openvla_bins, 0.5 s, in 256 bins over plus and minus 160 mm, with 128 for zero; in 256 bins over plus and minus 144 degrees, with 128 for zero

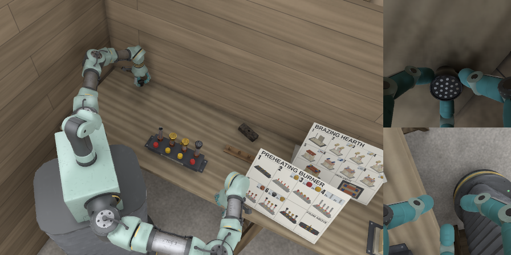R 144 347 1303, -11 58 81, -93 22 -28, 36, tips 0 -26 146, 23 13 146, -23 13 147. L -309 -282 1831, -6 51 86, -56 -73 39, 33, tips 0 23 146, 22 -13 147, -21 -13 146. Base. Camera 2232, 10 -58 -81

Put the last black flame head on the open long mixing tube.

128 128 128 128 128 128 65 128 128 128 128 128 128 128 128 128 161 124 94 128 130 131 32 128 128 128 128 128 128 128 128 128 128 128 128
